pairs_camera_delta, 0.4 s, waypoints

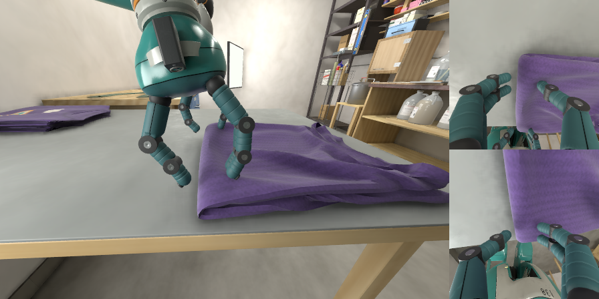R -21 22 180, 21 95 22, 98 -22 2, 42, tips 0 -30 145, 12 29 146, -12 29 146. L -39 -61 356, 8 97 24, 99 -10 6, 42, tips 0 30 145, 12 -29 147, -12 -29 147. Base. Head 15 25. Camera 141, 0 -91 -42

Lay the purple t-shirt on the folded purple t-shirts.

R: position x=+0 y=+17 z=+8 rotation rx=+0.0 ry=+0.0 rz=+0.1 grip=+1 thumb thumb_x=+0 thumb_y=+0 thumb_z=+0 index index_x=+0 index_y=+0 index_z=+0 middle middle_x=+0 middle_y=+0 middle_z=+0 | L: position x=-1 y=+17 z=+8 rotation rx=+0.0 ry=+0.2 rz=+0.2 grip=+1 thumb thumb_x=+0 thumb_y=+0 thumb_z=+0 index index_x=+0 index_y=+0 index_z=+0 middle middle_x=+0 middle_y=+0 middle_z=+0 | base forward=+0 left=+0 turn_left=+0.0
